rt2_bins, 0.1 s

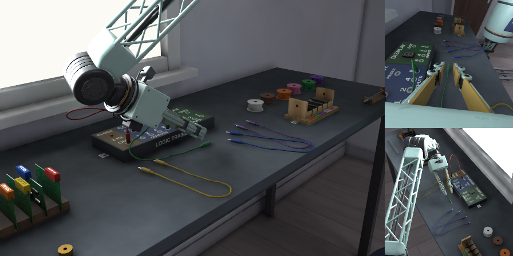R 605 -544 62, -82 6 -56, 8 100 0, 29. Camera 1311 154 466, -66 -65 -37, -70 71 -1

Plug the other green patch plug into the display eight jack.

0 126 128 126 128 128 128 212
